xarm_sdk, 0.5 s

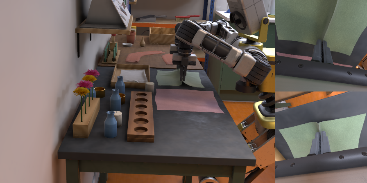R 344 -324 836, 0 0 -100, -99 -10 0, 2. L 322 -113 835, 0 0 -100, -100 -10 0, 2. Base. Camera 346 1585 1352, 11 -94 -33, -99 -13 3
right.set_servo_cartesian([344.3, -323.9, 835.8, -179.8, -0.3, -84.1])
right.set_gripper_position(15)
left.set_servo_cartesian([322.4, -112.8, 835.1, -179.8, 0.1, -84.5])
left.set_gripper_position(17)
base.move(0.0, 0.0, 0.0)

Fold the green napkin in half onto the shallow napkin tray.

right.set_servo_cartesian([344.1, -324.1, 877.7, -179.9, -0.3, -84.1])
right.set_gripper_position(22)
left.set_servo_cartesian([322.3, -113.1, 877.1, -179.8, 0.1, -84.5])
left.set_gripper_position(42)
base.move(-0.1, 0.0, 0.0)
